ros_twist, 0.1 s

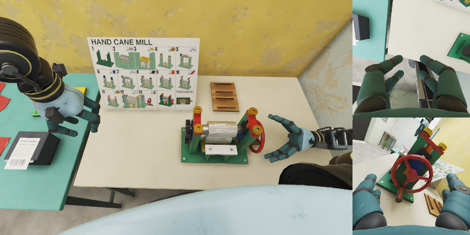R 263 -401 99, 27 96 0, 77 -21 60, 112, tips 19 -75 126, 19 75 126, -19 76 126, -19 -75 126. L 362 168 275, -1 0 -100, 0 -100 0, 32, tips 19 24 131, 19 -24 131, -19 -24 131, -19 24 131. Base. Camera 117 -17 650, 48 -12 -87, -23 -97 0

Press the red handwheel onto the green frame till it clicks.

right_twist: {linear: {x: -0.029, y: -0.014, z: 0.100}, angular: {x: 0.00, y: 0.00, z: 0.00}}
right_gripper: {position: 0.112}
right_thumb: {thumb_x: 0.000, thumb_y: 0.000, thumb_z: 0.000}
right_index: {index_x: 0.000, index_y: 0.000, index_z: 0.000}
right_middle: {middle_x: 0.000, middle_y: 0.000, middle_z: 0.000}
right_ring: {ring_x: 0.000, ring_y: 0.000, ring_z: 0.000}
left_twist: {linear: {x: 0.000, y: 0.000, z: 0.000}, angular: {x: 0.00, y: 0.00, z: 0.00}}
left_gripper: {position: 0.033}
left_thumb: {thumb_x: 0.000, thumb_y: 0.000, thumb_z: 0.000}
left_index: {index_x: 0.000, index_y: 0.000, index_z: 0.000}
left_middle: {middle_x: 0.000, middle_y: 0.000, middle_z: 0.000}
left_ring: {ring_x: 0.000, ring_y: 0.000, ring_z: 0.000}
cmd_vel: {linear: {x: 0.000, y: 0.000}, angular: {z: 0.00}}
